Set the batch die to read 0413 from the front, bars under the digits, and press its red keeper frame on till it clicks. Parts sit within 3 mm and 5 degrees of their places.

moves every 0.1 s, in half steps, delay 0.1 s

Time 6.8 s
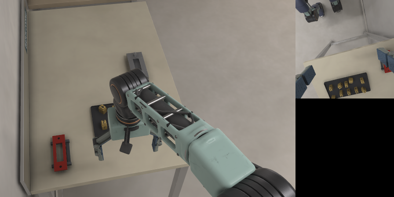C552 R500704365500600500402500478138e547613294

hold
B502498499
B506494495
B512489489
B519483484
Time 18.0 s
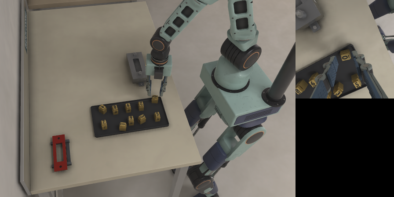C552 R526765470500600500600500497037e566619455

R502534501
R502524501
R500512500
hold
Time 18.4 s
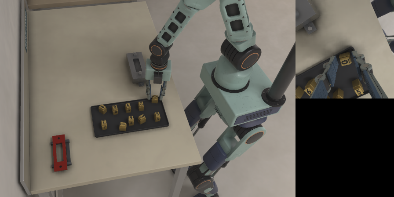C552 R526771470500600500600500496037e560622454

R500502500
hold
R500500500500500500463
hold
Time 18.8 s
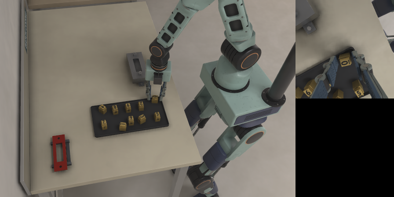C552 R526772470500600500600500496037e560622454

hold
hold
hold
hold
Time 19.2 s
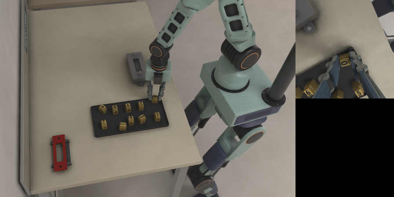C552 R526772470500600500600500496025e560622454

hold
hold
R500478500
R498454501
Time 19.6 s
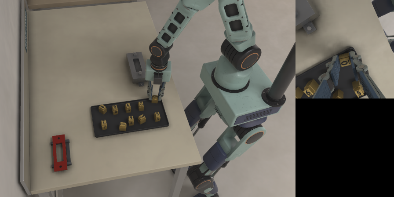C552 R526770470500600500600500497025e562621454

R493428517500496500500
R482414539500492500500e573472528
R468434572500488500500
R458466600501482498500
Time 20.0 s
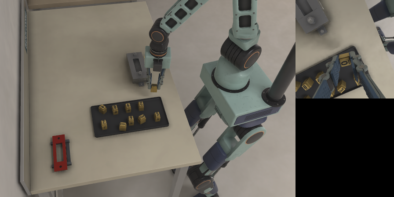C552 R522754478499600499600501502025e574616460

R449490614502480499500
R449498614502480501500
R455504603501482502500
R462510585501486502500
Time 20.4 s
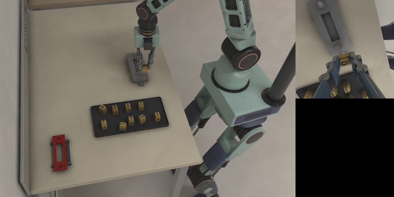C552 R512754501500600499599500517025e560620464

R475514555502492501500
R487516530502496501500e469516505
R495510509
R499504502
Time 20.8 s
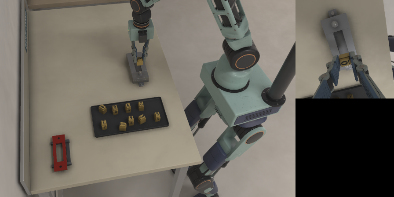C552 R508757510500600500598500521025e553624467

hold
hold
R497502495500498500500
R497508491500496500500
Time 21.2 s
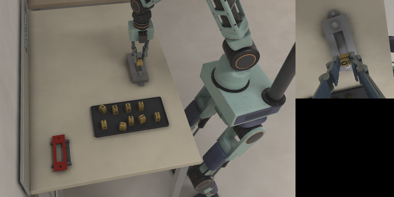C552 R508757509500600500598500521025e553624467

R498512493
R499516498
R500522500
R500528500
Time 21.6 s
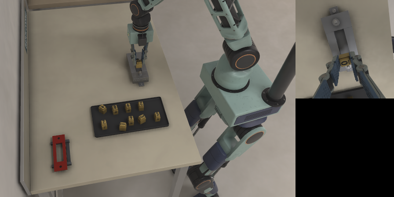C552 R508761508500600500597500522025e550626467

R501526498
R502522499
R502520499
R501518498
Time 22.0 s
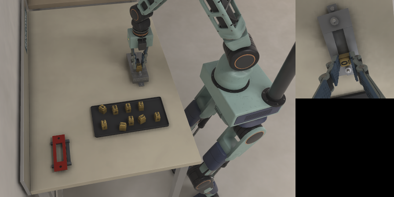C552 R508766508500600500597500522025e547628469

R501510498
hold
hold
R500502500500500500512
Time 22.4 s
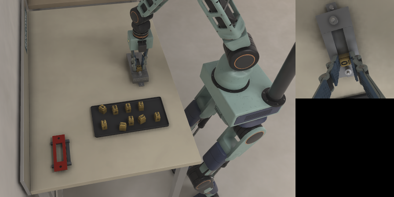C552 R508768508500600500597500522025e546628469

hold
hold
hold
R500488500
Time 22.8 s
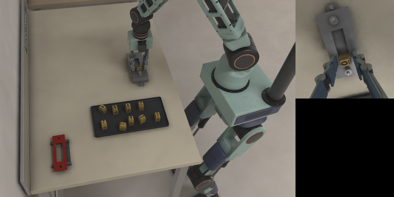C552 R508768508500600500597500522037e546628469

R500466500
R485452479500508500500
R461454441500522500500e522490448
R441466410500536500500e508502431
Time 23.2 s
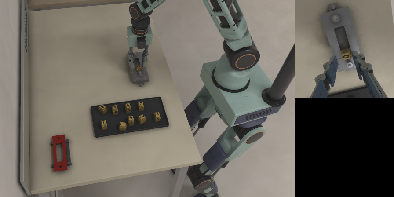C552 R504759503500600500599500515037e551625463

R429484393500546500500
R428496391500552500500
R429502389500554500500
R428500391500554500500
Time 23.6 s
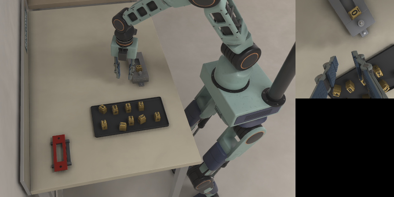C552 R489757479500600501598500478037e548630448

R428502391498554499500e478542427
R433506397498548501500e479546431
R441516410499538502500
R457522435499526502500
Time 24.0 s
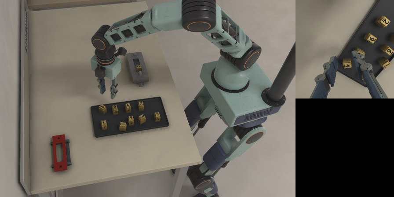C552 R475759457500600501584500446037e543640433

R476526468498514501500
R493522489
hold
R500502500
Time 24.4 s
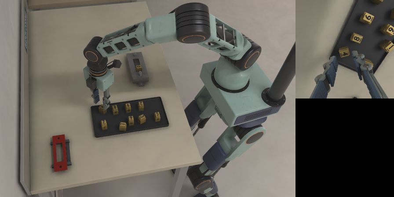C552 R472763452500600500581500441037e541643430

hold
hold
hold
R501512502
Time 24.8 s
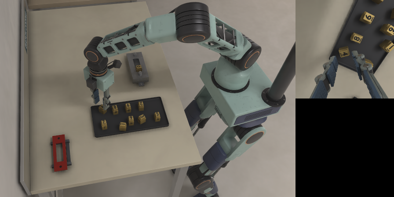C552 R472763452500600500581500441037e541643431

R501524502
R501534502
R499536502
R500530500
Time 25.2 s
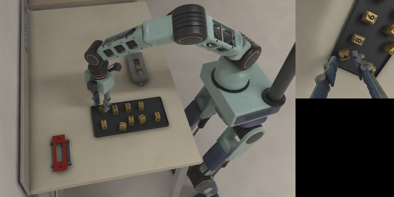C552 R472770453500600500581500441037e538646431

R500514500
R502506501
R500502500
hold
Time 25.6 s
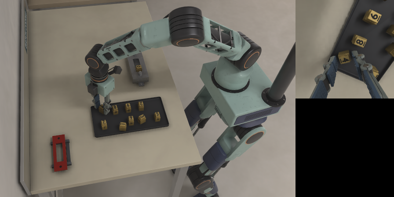C552 R472772453500600500581500441037e537647431

R500500500500500500463
hold
R500500500
hold
hold
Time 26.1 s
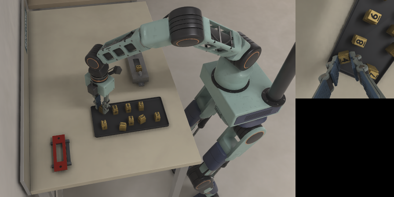C552 R472772453500600500581500441025e537647431

hold
hold
hold
R500478500
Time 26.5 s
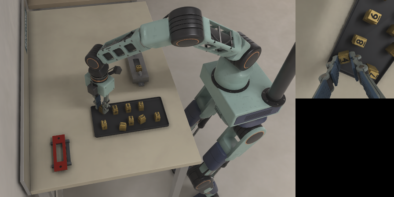C552 R472772453500600500581500441025e537647431

R501456502500502500500
R510430515500514500500e534468500
R520418531500532500500
R531436551500556500500
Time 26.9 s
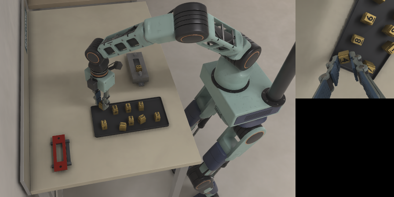C552 R473761455500600500576500435025e544640431

R540466570501574498500
R542488577501584498500e508492502
R541498573501584498500e501500496
R542500569500584500500e497504497
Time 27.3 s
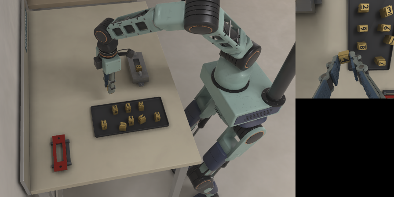C552 R481754470500600500530500405025e546637433

R542500571502584501500
R541500573502584499500
R541500573501584498500
R539500572500584500500e480514504
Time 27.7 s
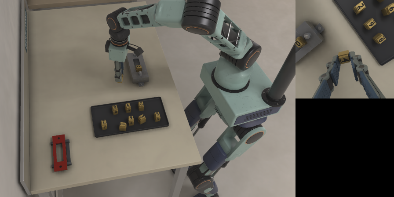C552 R490754485500600500468500405025e544638434

R543498573500586500500e476518503
R542500571501584498500e473520507
R541502573502582499500e471520514
R542504571502570501500e469520520
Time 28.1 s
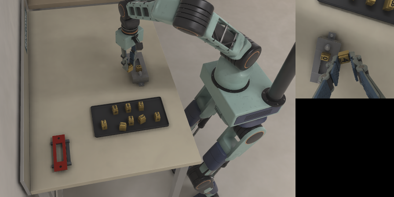C552 R499754501500600500417500444025e539642436

R539508566502554501500
R526514545500534500500
R515516525501518498500
R505510510
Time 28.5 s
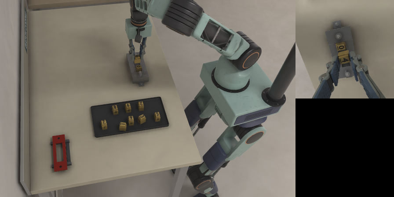C552 R506757513500600500403500476025e533645441

hold
hold
R501508498
R501518496
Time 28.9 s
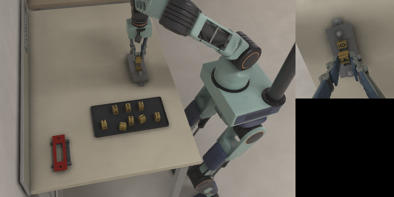C552 R507758514500600501403500477025e533646441

R501526496
R501530498
R500526500499500502500
R501520498
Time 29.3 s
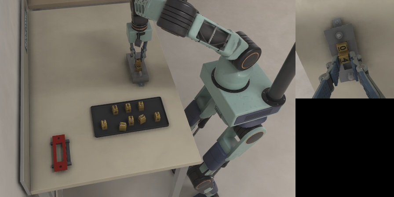C552 R507764513500600500403501477025e530648442

R501518496
R501518498
R501512498
R501504498
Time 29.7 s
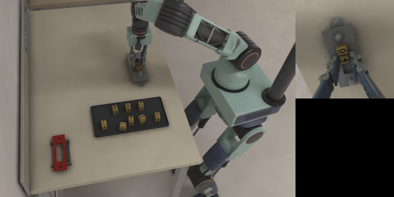C552 R507768513500600500403500477025e529649443

hold
hold
R501502498500500500512
hold
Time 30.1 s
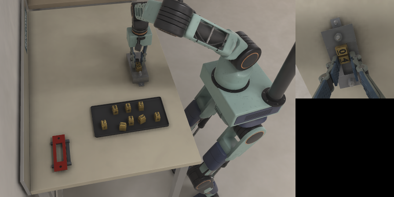C552 R507768512500600500403500477027e529649442

hold
hold
R499488502e502502494
R499468502
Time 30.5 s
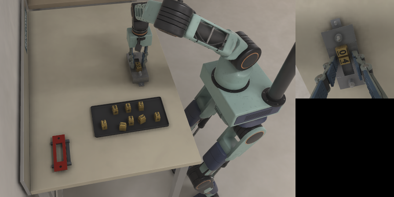C552 R507767512500600500403500477037e529649442

R497456480500486500500
R492454443500460500500
R487464419500434500500
R484480412501418498500e558464465
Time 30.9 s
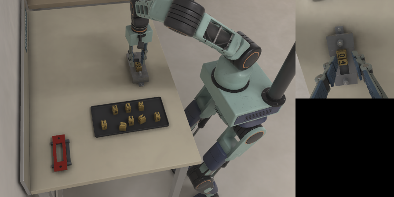C552 R505758502499600500413499451037e540641436

R487496419501414498500e549472475
R487500417499410498500e546472486
R488500421498410499500e542472494
R485500423498410499500
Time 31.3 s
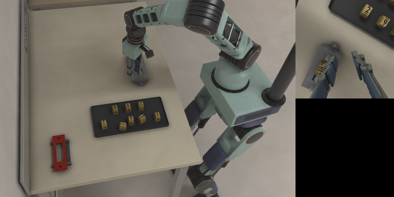C552 R502757485500600501461500408037e550635432

R486500421500410500500
R486500421500412500500
R488500421498410499500e527484502
R487500423498412499500e521488500
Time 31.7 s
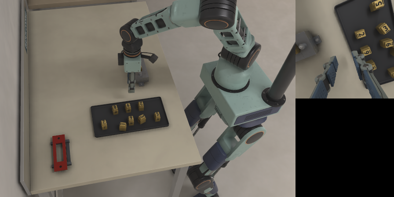C552 R500757468500600501527500404037e557631432

R486500421500410500500e518490501
R487500423500412500500e514492502
R488502421498412499500e510494501
R485502416498410499500e506498500
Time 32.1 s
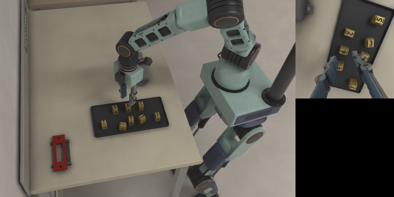C552 R497758450500600501581500442037e560629431

R487506419500420500500e500504494
R486514421500434500500e496510486
R489522438498454499500e490514485
R494526465498476499500e486512490
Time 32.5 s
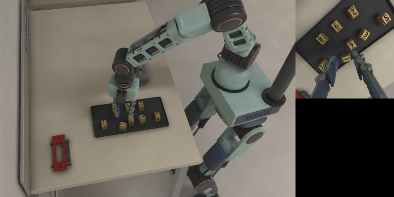C552 R494760434500600501599500488037e559631429

R498520487498492501500e489508495
R501510498498498501500e496502499
Re499500502
hold
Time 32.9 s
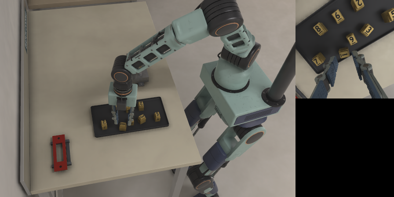C552 R494763432500600500600500493037e558633428

hold
R498512499
R498524499
R498534499
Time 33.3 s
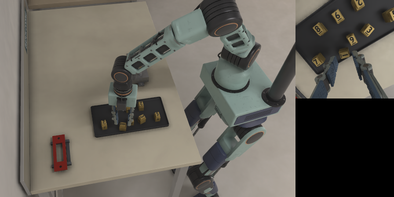C552 R494766432500600500600500492037e556634427

R501536498
R500526500
R500514500
hold
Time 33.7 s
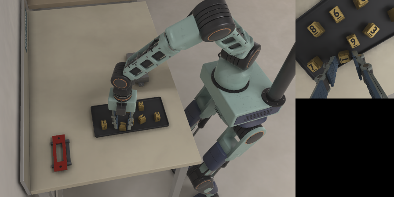C552 R494771432500600500600500492037e553636426

hold
R500500500500500500463
hold
hold
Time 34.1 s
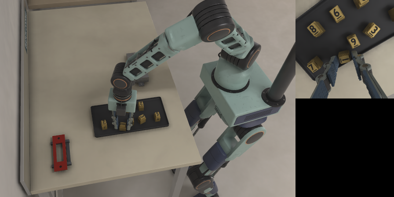C552 R494771432500600500600500492026e553637426

hold
hold
hold
hold
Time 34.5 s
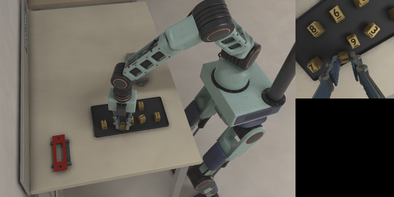C552 R494771432500600500600500492025e553637426

hold
R500478500
R501454504500502500500
R504428522500516500500
